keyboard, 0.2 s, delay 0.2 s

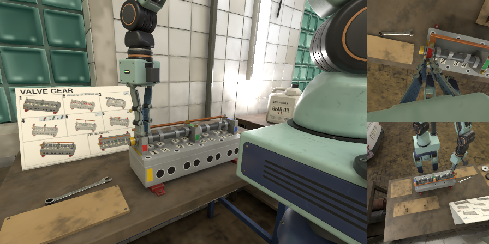R -112 157 505, 0 100 0, 52 0 86, 12. Base. Camera 1159, 1 27 96, 100 -2 0

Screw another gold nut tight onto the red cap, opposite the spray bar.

> e25 x5
